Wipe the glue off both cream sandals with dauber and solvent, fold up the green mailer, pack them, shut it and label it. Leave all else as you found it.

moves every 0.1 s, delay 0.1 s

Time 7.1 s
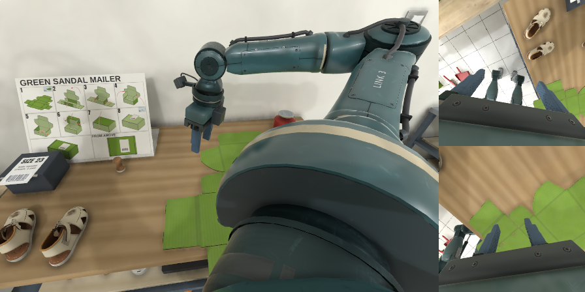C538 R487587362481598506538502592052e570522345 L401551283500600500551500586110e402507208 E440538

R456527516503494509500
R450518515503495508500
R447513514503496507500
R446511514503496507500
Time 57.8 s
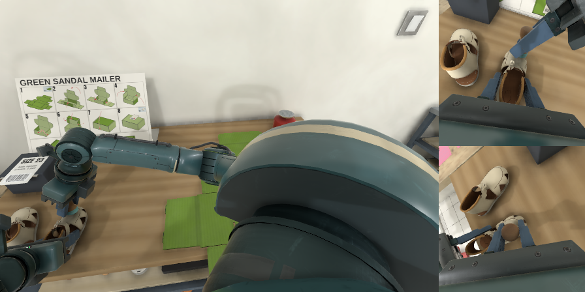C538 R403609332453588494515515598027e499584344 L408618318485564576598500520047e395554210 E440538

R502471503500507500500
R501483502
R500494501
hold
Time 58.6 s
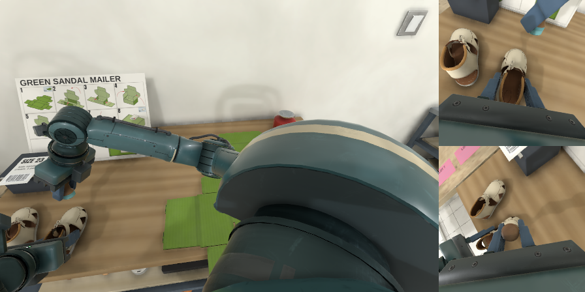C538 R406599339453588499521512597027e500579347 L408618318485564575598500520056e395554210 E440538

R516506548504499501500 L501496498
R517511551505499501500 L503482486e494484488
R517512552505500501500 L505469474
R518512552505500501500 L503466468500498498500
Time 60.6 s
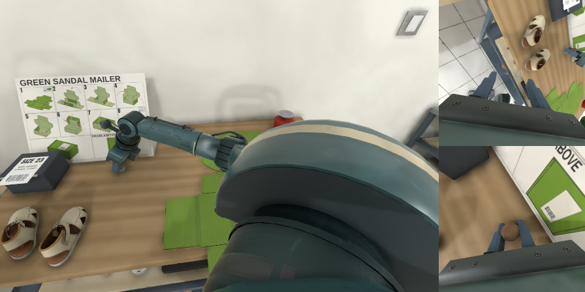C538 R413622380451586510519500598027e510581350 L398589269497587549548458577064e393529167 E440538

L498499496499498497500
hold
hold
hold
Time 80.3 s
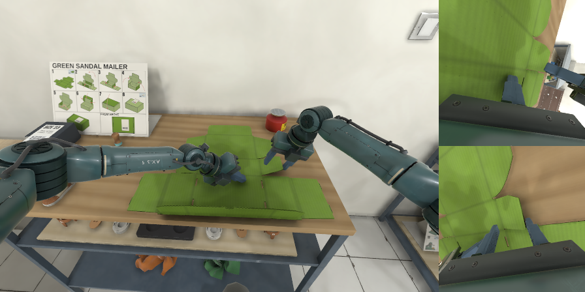C538 R545614376472593524595531492053e595567297 L522621367571566525569427495000e424559315 E504538

R479499511499497491495
R486503518500498485500
R492505523501500483495
R495506524502501484500
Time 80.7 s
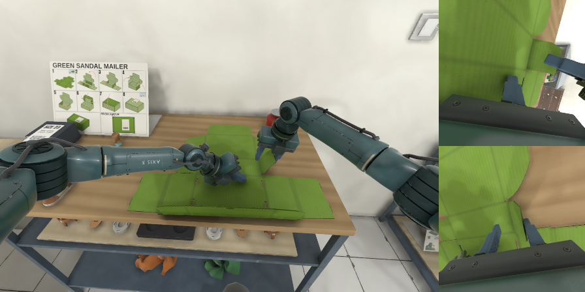C538 R539614383489597523599513494044e581562305 L523621367571565525568427495000e424559315 E504538

R497506521502500487495
R501504512501500492500
R505502505500500497495
hold
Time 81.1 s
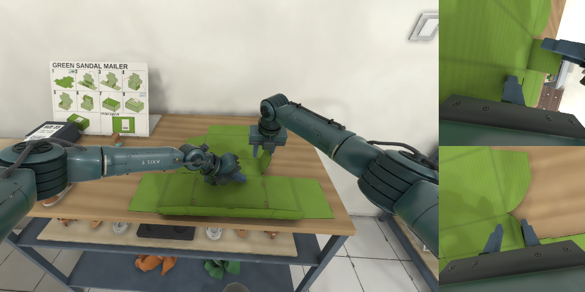C538 R539615388502597524600500494034e571559308 L523621366571565525568427495000e424559315 E504538

R502501501500500500495
hold
R500501500500500500495
hold
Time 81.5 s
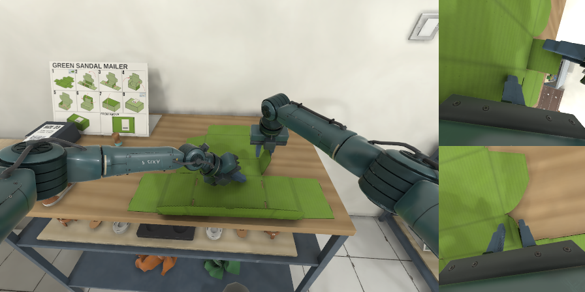C538 R539615388502597524600500494025e572559308 L523621366571565525568427495000e424559315 E504538

R500501501500500500495
hold
R500501501500500501495
hold
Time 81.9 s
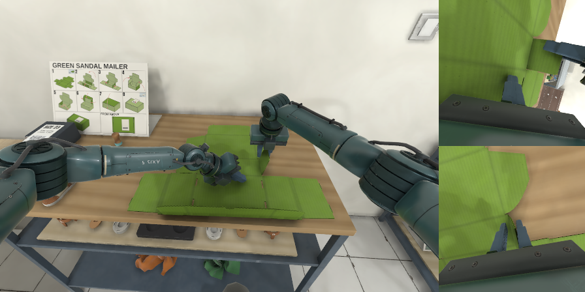C538 R539615388501597524600500494015e572559308 L523621366571565525568427495000e424559315 E504538

R500502501500500500495
hold
R500501501499500500497
hold
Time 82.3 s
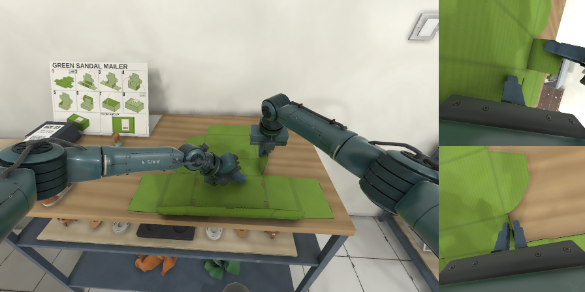C538 R539615388501597524600500494006e572559308 L523621366571565525568427495000e424559315 E504538

R502501500500501500497
hold
hold
hold
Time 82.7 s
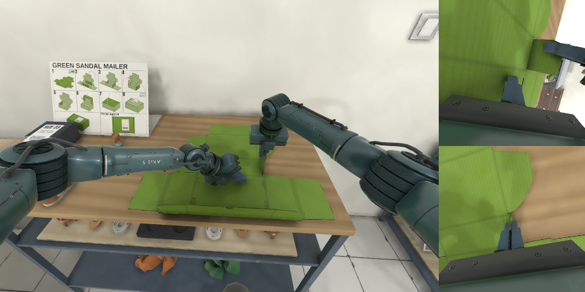C538 R539615388500597524600501494003e572559308 L523621366572565525568427495000e424559315 E504538

R502495493
R502489485
R501486479
R500488476498499499500
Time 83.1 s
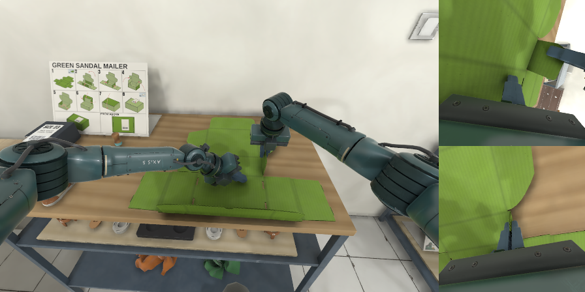C538 R539612383501597526600501493003e579560306 L523621366572565524568427495000e424560315 E504538

R499491474e521497494
R499495473 L498509501500499502500
R499500472
R498504471 L497509501
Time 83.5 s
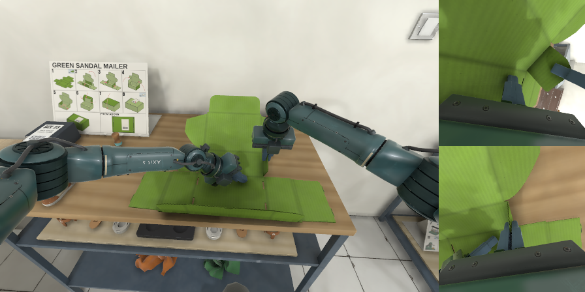C538 R538608373500596527600501493003e588560303 L523621366572565525568427495000e424559315 E504538

R498509472
R499513473
R499518474
R499520477
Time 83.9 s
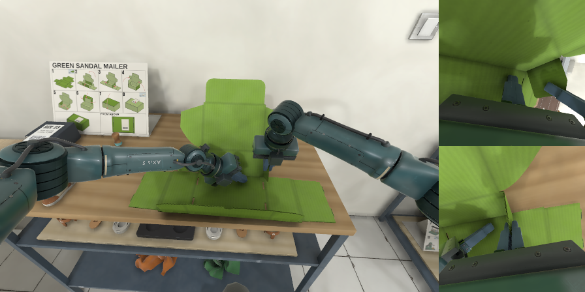C538 R537610363500596527600501494003e593563299 L523621366572565525568427495000e424559315 E504538

R500517485
hold
hold
hold
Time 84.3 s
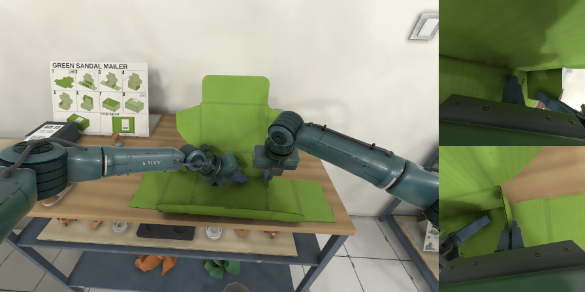C538 R537613360501597526600501494003e595565298 L523621366572565525568427495000e424559315 E504538

R501515498499502499490
R501523496500503499500
R502527497500503499500
R503528500
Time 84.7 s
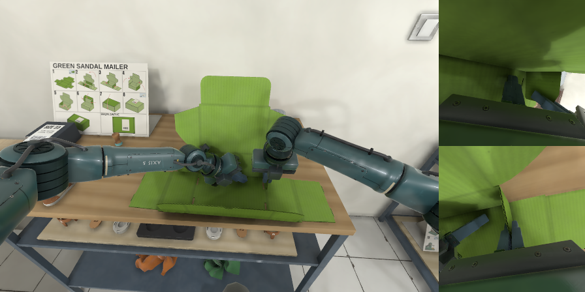C537 R537616358502596528600500492003e595567298 L523621367572565526568427494000e424559315 E504538

R504527502499501500500
R504527502
R504521503
hold
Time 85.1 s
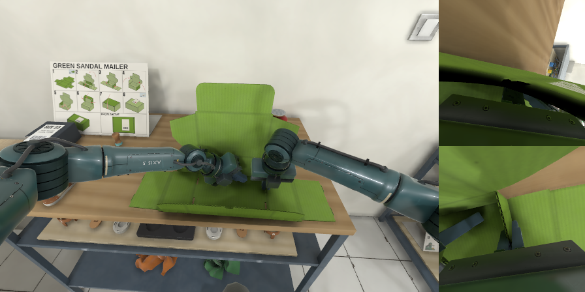C537 R537621358502596529600500492003e595569297 L523621367572565526568427494000e424559315 E504538

R504513503
hold
R504513503499501500500 L497506499
L491489499
L483471497
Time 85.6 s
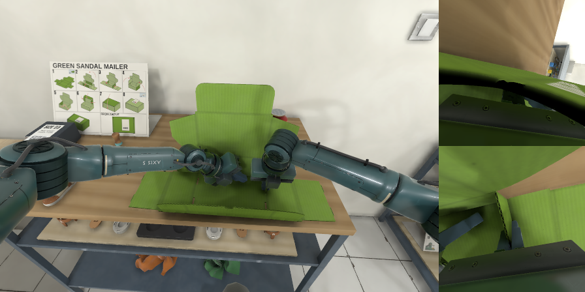C538 R537622358502596529600501492003e595569296 L522619366571566525569428495000e423557315 E504538

L470463497
L459469494e459479486
L452475493e457485481
L452476493e459488478
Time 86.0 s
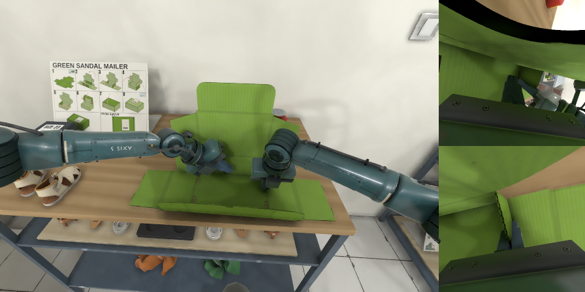C538 R537622358502596529600501492002e595569296 L506605363570566525569428495000e407548310 E504538

L452477494e461492475
L451479496498500499500e464496473
L452486500493497497500e470498475
Re500501500 L453495503488495496500
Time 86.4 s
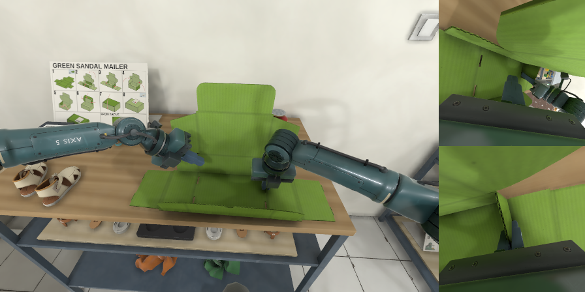C538 R537622358502596529600501492002e595569296 L485596362571566524568427499000e391546299 E504538

L455501507485493495500
L455505510484492494500
L456508511483492493500
L460509514484492494500
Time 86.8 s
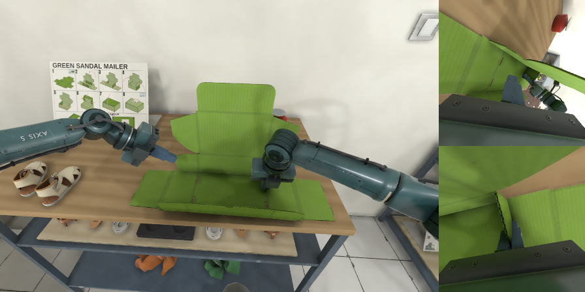C538 R537622358502596529600501492002e595568297 L463598366575564516559424527000e386549293 E504538

L471513525488494496500
L485518537493497498500
L500522543497499499500
L512524542
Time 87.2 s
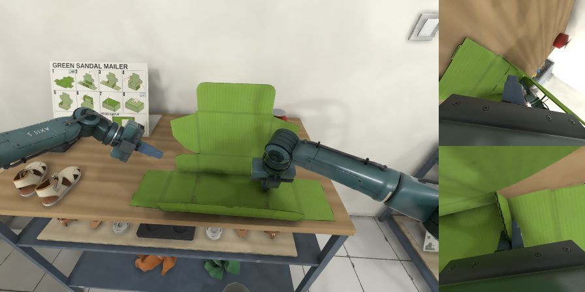C538 R537622358502596529600501491002e595568296 L457604378577563513555425536000e395554301 E504538

L527522527
L537519508
L533514490502501501500
L523510479504502502500e485497491
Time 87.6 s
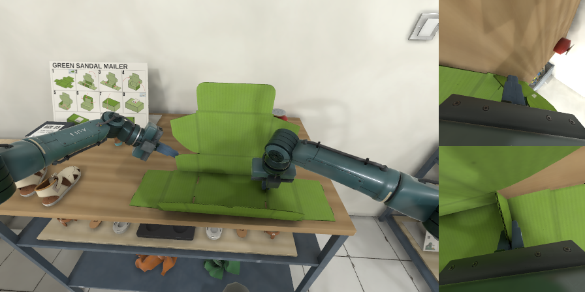C538 R537622358502596529600501491002e595568296 L470611383577563513555425535000e405559306 E504538

L511506476507503506500
L505502478510503510500
L503501482512503513500
L504501485511503515500
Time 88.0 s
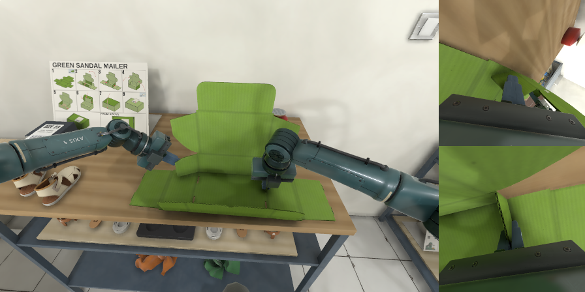C538 R537621358502596529600501492002e595568297 L473612373569570520566429522000e396553302 E504538

L506501487511503515500
L507501488511503516500
L508501489510503516500
L511500491510504516500
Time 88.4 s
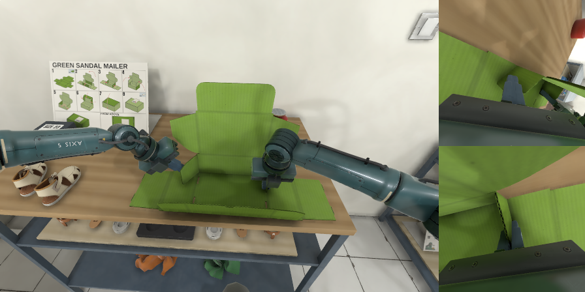C538 R537621358502596529600501492002e595568297 L476612367552580530582443508000e396542303 E504538

L512501492510505516500
L512501493509505516500
L514501495509504516500
L516501497508503516500
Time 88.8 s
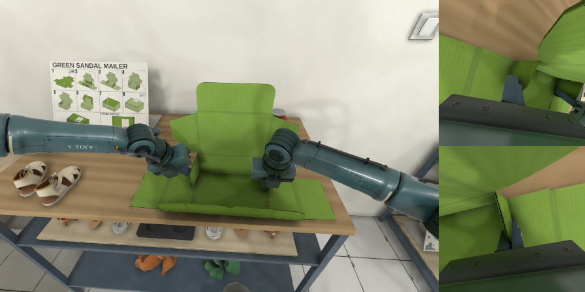C538 R537621358502596529600501492002e596568297 L480612364534585540593464496000e402535307 E504538

L523501499506503515500e534489518
L530502503504502513500
R501511500 L533502513502501508500
L530501520
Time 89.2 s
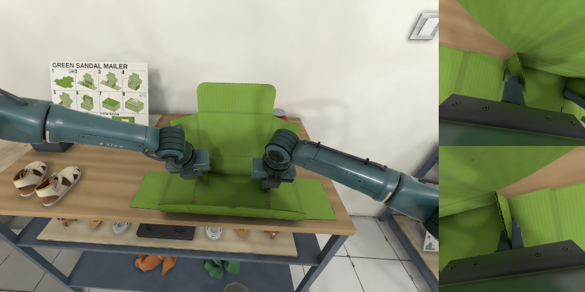C538 R537622358502596529600501491002e595568297 L491612365519587546598483491000e417532314 E504538

L519501516
L508501507
hold
hold
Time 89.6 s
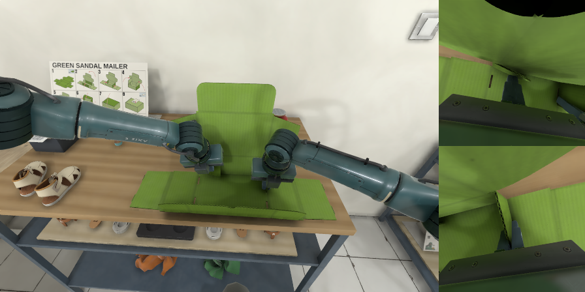C538 R537622358502596529600501491002e595568296 L496612369520587545598482491000e423533316 E504538

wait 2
L500502502
hold
L499502502
hold
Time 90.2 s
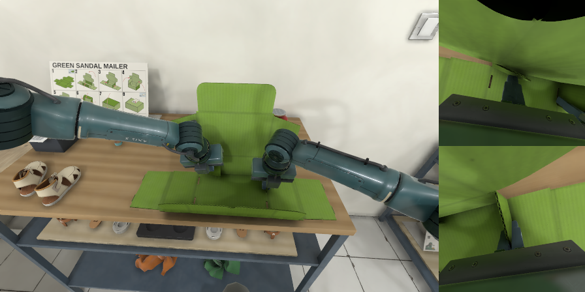C538 R537622358502596529600501491002e595568297 L496612369520587545598482491000e423533316 E504538

hold
hold
L496496480
L491490460
L488483459495501499500
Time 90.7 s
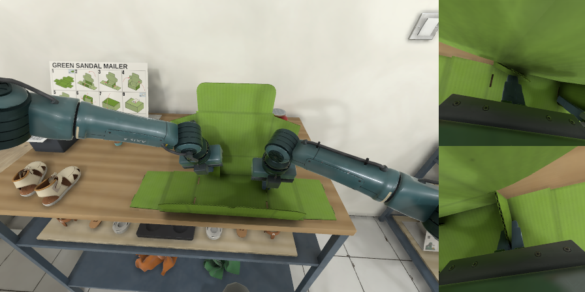C538 R537622358502596529600501491002e595568296 L494611363520587545598482491000e418531314 E504538

L486481469489502498500
L484478479484503498500
L483477485482503498500
L484478484481503497500
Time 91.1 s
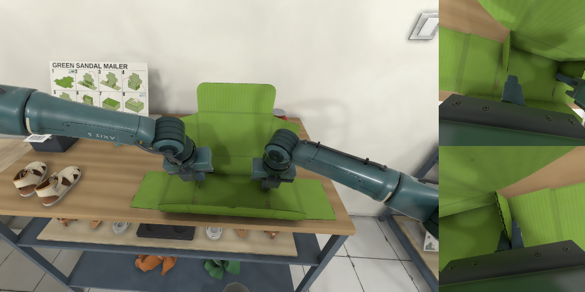C538 R537622358502596529600501491002e595568297 L488602351523593530597479491000e408525309 E504538

L484482477482501496500
L482492465485496497500e477496484
L480500454488491499500
L481505449489489500500
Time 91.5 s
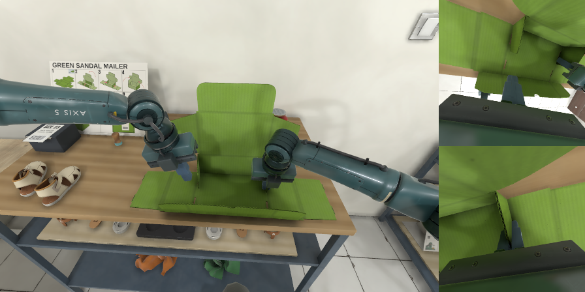C538 R537622358502596529600501491002e595568296 L480596338527596508596473499000e398524302 E504538

L482509451489489500500
L484521467490488501500
L488534487492487501500e495510498
L492544507494486500500
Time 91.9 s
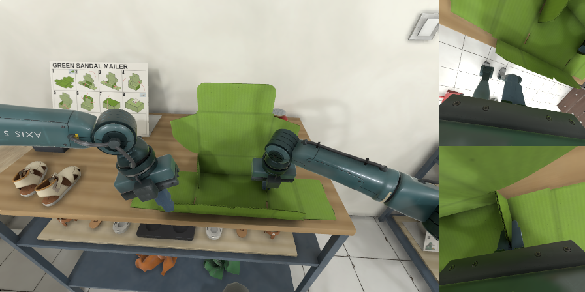C538 R537622358502596529600501491002e595569297 L472602321526597499595475520000e391527297 E504538

L495545520496487500500
L494531529497490501500
L494512534498492501500
L497499532498489500500
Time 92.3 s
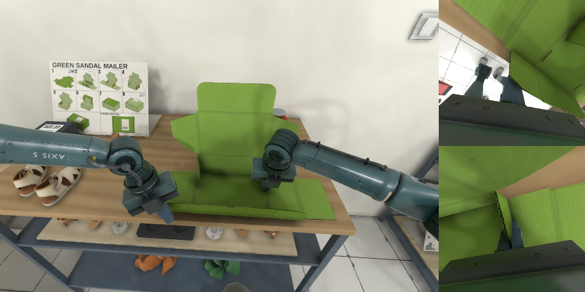C538 R537622358502596529600501491002e595568296 L470617330525597498590477537000e395533301 E504538

L502494526496485500500
L508492522495482500500
L512492521495481500500e516493511
L516493518495481501500
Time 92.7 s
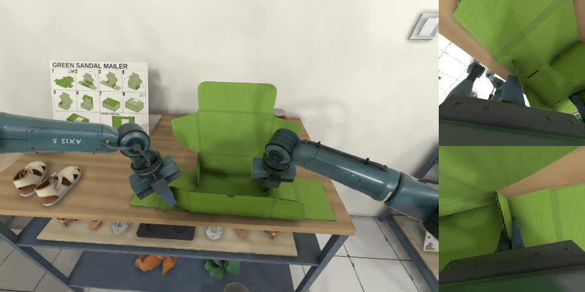C538 R537622358502596529600501491002e595568296 L471614340526597497579480558000e399532305 E504538

L519494515496482501500
L522496511496482500500
L524497507496481500500
L524500502495481500500
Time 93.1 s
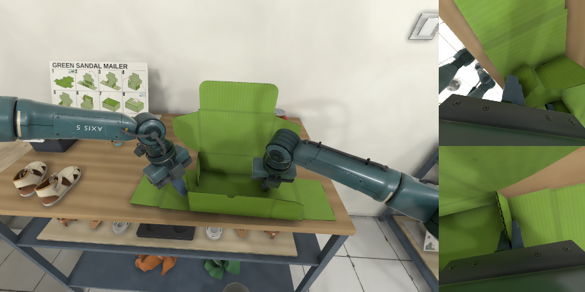C538 R537622358501596529600502491002e595569296 L480612345526597498560486578000e408530310 E504538

L524502498495482500500
L523504492495482500500
L521505488495481500500
L517506485495481500500
